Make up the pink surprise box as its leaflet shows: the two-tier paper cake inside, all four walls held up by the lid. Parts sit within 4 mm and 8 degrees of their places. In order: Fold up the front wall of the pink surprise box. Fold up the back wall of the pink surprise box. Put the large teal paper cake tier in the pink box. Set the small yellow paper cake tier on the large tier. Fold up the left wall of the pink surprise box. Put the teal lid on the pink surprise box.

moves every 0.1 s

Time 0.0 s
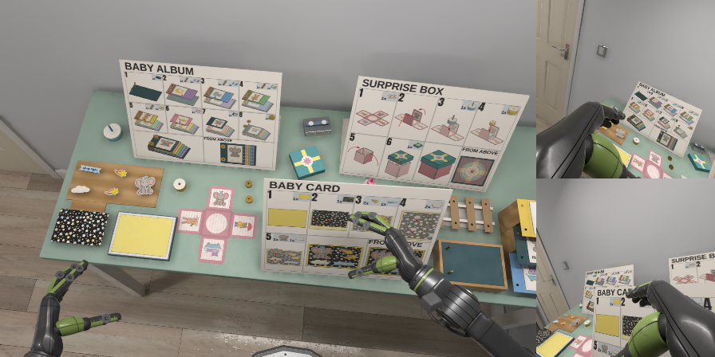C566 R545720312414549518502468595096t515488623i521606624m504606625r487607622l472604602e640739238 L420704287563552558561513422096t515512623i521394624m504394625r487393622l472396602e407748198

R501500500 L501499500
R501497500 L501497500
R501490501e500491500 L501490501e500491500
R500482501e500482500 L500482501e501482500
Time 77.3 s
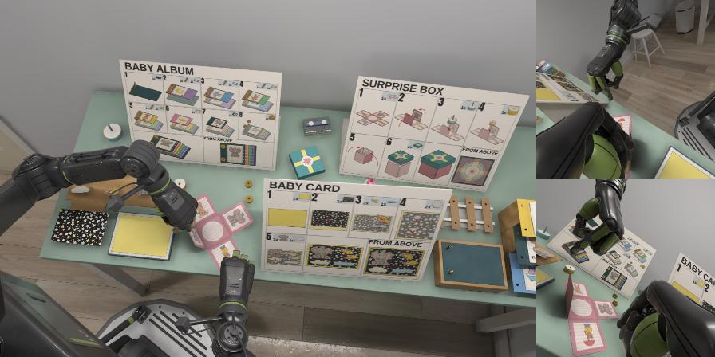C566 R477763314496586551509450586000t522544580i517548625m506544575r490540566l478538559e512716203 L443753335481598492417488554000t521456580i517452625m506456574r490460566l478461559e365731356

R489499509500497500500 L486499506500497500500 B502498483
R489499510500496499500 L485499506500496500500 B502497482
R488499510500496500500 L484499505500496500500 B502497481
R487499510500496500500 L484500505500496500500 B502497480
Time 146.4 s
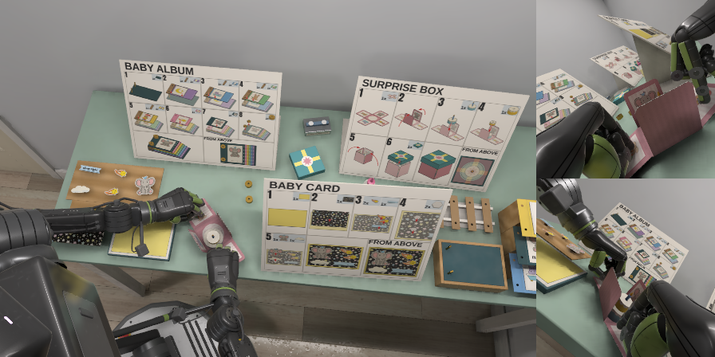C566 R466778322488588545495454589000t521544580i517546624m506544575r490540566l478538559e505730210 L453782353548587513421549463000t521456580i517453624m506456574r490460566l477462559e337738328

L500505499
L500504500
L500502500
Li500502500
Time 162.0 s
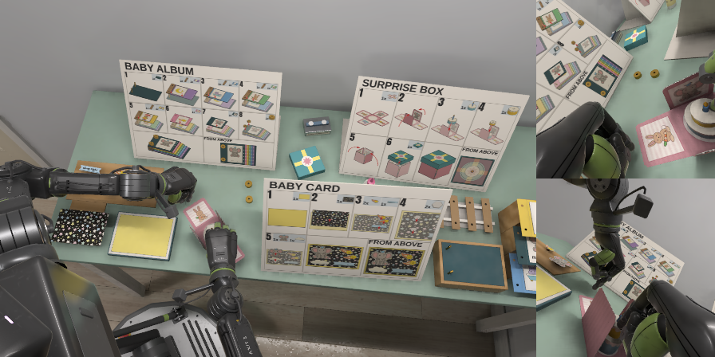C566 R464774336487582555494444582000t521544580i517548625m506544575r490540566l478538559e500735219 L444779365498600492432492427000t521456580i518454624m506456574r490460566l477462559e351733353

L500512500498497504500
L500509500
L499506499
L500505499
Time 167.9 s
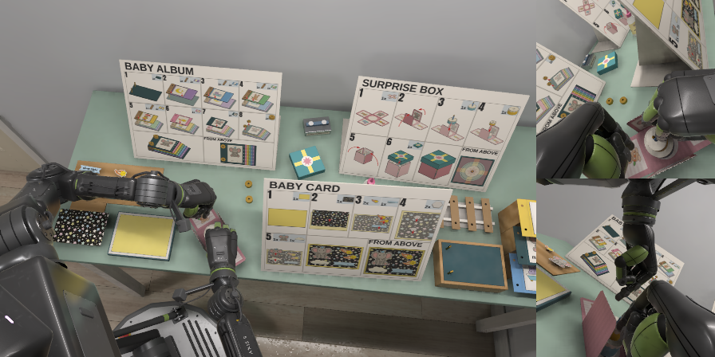C566 R464773336487582556494443582000t521544580i518544623m506544575r490540566l478538559e500735219 L458769349496599486420488441000t521456580i517453624m506456574r490460566l477462559e368740355

Ri501496498
Ri500495498
hold
Ri501495498
hold
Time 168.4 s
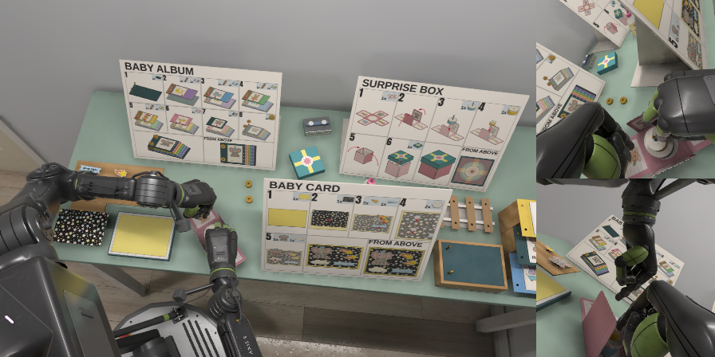C566 R464773336487582556494443582000t521544580i518544623m506544575r490540566l478538559e500735219 L458769349496599486420488441000t521456580i517453624m506456574r490460566l477462559e368740355

Ri501496498 L497498503
L493497509
Ri500496498 L490493513
L489488516
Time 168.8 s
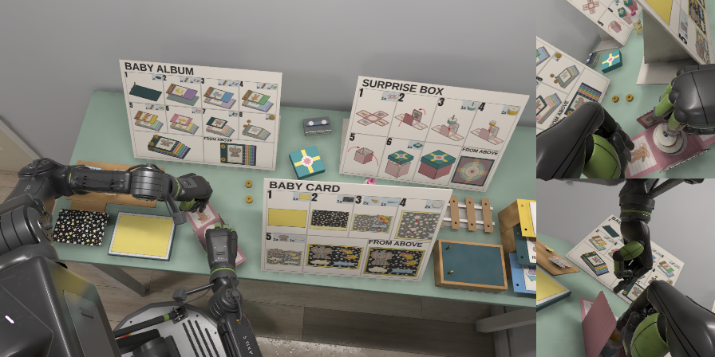C566 R464773336487582556494443582000t521544580i518544623m506544575r490540566l478538559e500735219 L455767353496599486420488441000t521456580i517453624m506456574r490460566l477462559e365737357

Ri500495498 L490480516
Ri501495498 L490476513
L494483507
Ri500497498 Le498493505
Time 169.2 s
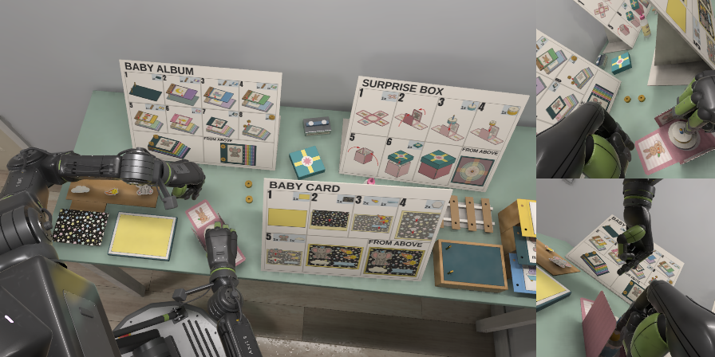C566 R464773336487582556494443582000t521544580i518543623m506544575r490540566l478538559e500735219 L452759358497599485420488441000t521456580i517453624m506456574r490460566l477462559e361731361

hold
hold
Ri501496498 L496510503501497501500
L492523507502494501500
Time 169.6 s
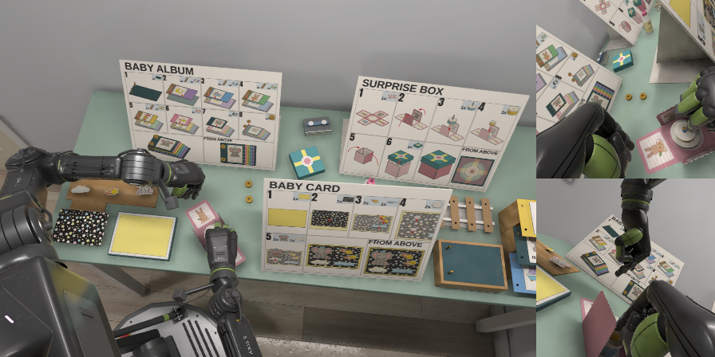C566 R464773336487582556494443582000t521544580i518544623m506544575r490540566l478538559e500735219 L451763360496599486422488438000t521456580i517453624m506456574r490460566l477462559e360731361

L488534510502491502500
Ri501495498 L487539512503490503500
Ri501494498 L491536509503492502500
L495528505502494501500
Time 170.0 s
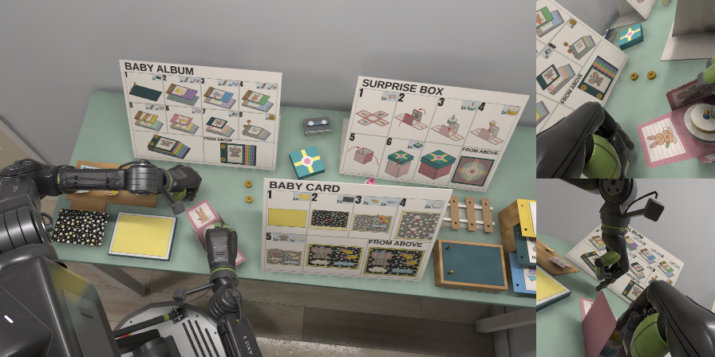C566 R464773336487582556494443582000t521544580i519543623m506544575r490540566l478538559e500735219 L446779365494599489431488429000t521456580i517453624m506456574r490460566l477462559e355734354

Ri501493497 L498519501
Ri500495497 L499511499
L499506499501500500500
L500503498
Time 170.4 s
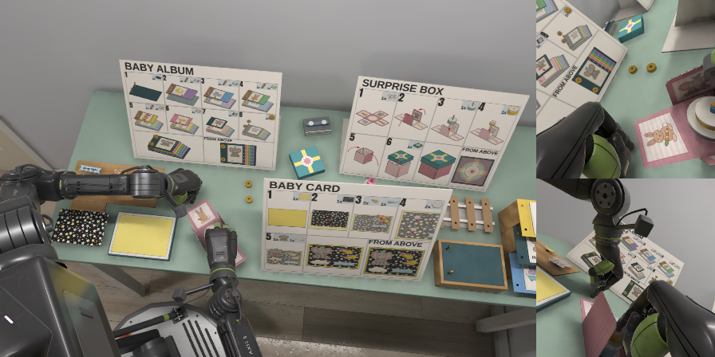C566 R464773336487582556494443582000t521544580i518541622m506544575r490540566l478538559e500735219 L446783365495599490432489428000t521456580i517454624m506456574r490460566l477462559e355737352

Ri499499499 L501502496
R501502499 L502502494
L502502493
Ri500498499 L502502494i499497501
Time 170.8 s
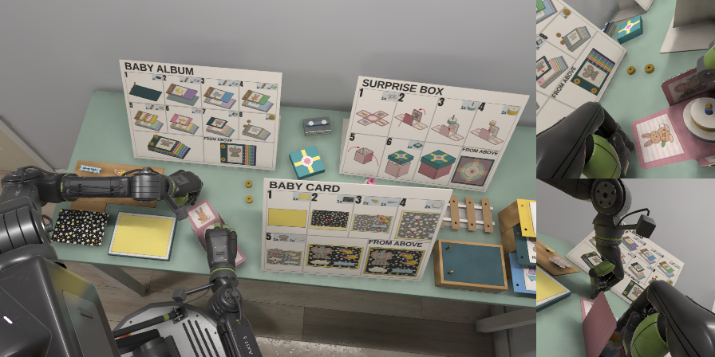C566 R464773336487582556494443582000t521544580i518542622m506544575r490540566l478538559e500735219 L447783364495599490432489427000t521456580i518454624m506456574r490460566l477462559e356738351

R501501498 L503502494
R502501498i500497499 L503502494i499496501
R502502497 L502501494
R502502497i500497499 L501500494i499495502
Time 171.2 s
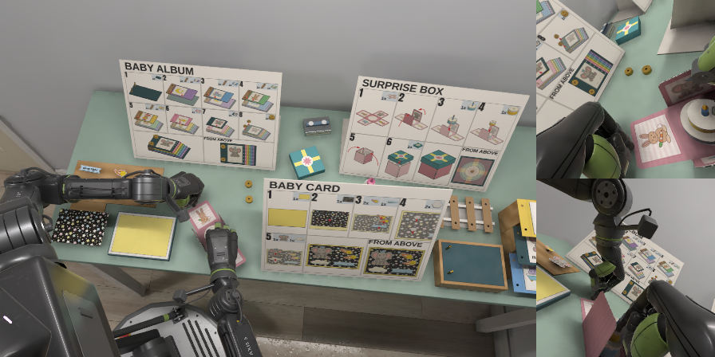C566 R465773335487582556494443582000t521544580i518541622m506544575r490540566l478538559e501735218 L448783363494599490432489427000t521456580i517454624m506456574r490460566l477462559e357739351

L501498495
R501502497 L502496496
R501502497 L502493496
R501502497i500498499 L502489496i500498500
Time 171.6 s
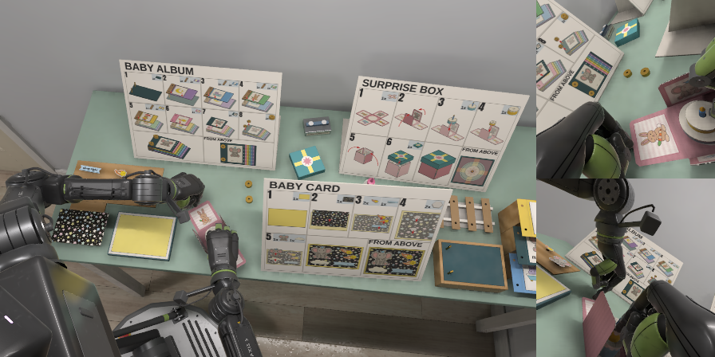C566 R465773335487582556494443582000t521544580i519540622m506544575r490540566l478538559e501735218 L448781361494599490432489427000t521456580i517448626m506456574r490460566l477462559e357739351

R501502497i500499499 L503485495i500499500
L504483493i500499500
R501502498i499500500 L505483491i500502500
R501502497 L506483489
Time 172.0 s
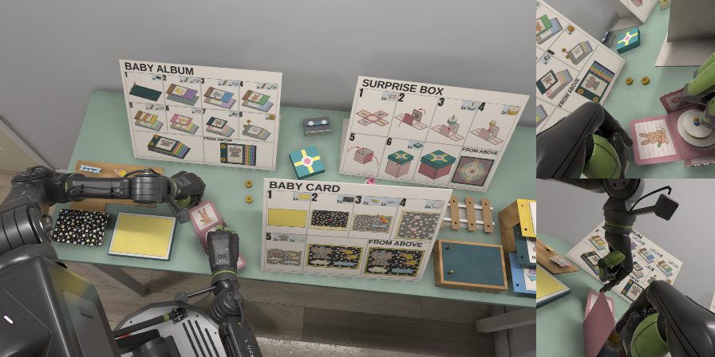C566 R465773334487582556494443582000t521544580i518541621m506544575r490540566l478538559e501735217 L450775359494599490432489427000t521456580i516447626m506456574r490460566l477462559e360739352

L507485487
R501502498 L508487486
L505493490i501505499
Ri499501500 L502498495i501505498
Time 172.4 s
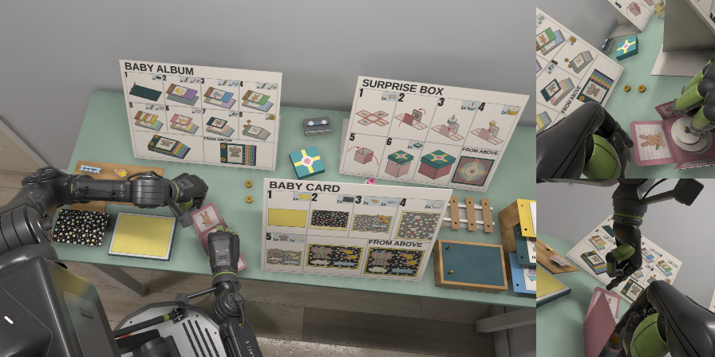C566 R466773333487582556494443582000t521544580i518541622m506544575r490540566l478538559e501734217 L453770355495599490432489427000t521456580i517449625m506456574r490460566l477462559e365741353

Li501506498
Ri499501500
L500499498499501500500
L502496495497502497500i501504499
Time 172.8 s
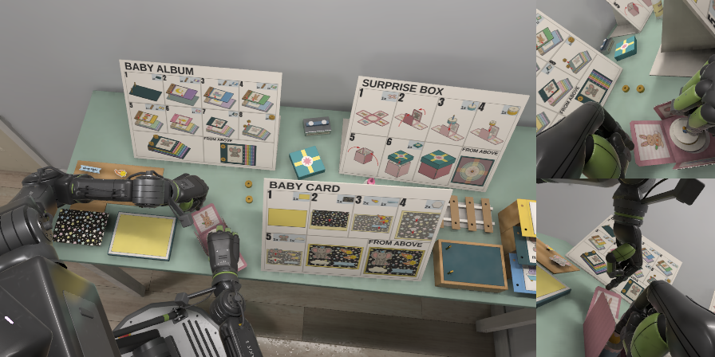C566 R466773333487582556494443582000t521544580i518541621m506544575r490540566l478538559e501734217 L453770355495599489431488428000t521456580i517453624m506456574r490460566l477462559e366741353

L504494491494503494500
L504493489491504492500i500502499
Ri499500500 L504494488490505491500i499500500
L505496489491505491500i499500500
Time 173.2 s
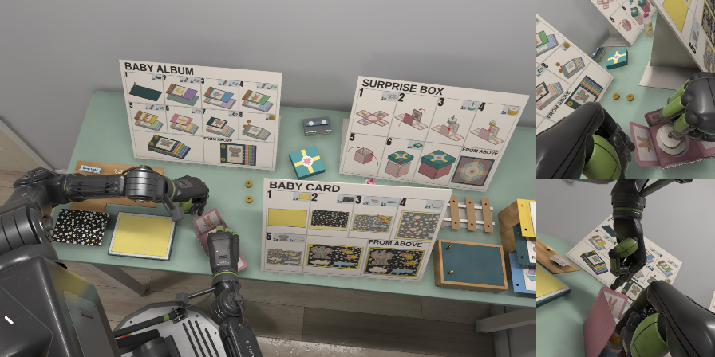C566 R466773333487582556494443582000t521544580i518541622m506544575r490540566l478538559e501734217 L455767350506597476425488434000t521456580i518455624m506456574r490460566l477462559e362741352

L505497490491504492500i500499500
Ri499499500 L505498491493503493500i500498501
L505498491495503494500
Ri500499499 L504499493i500498501
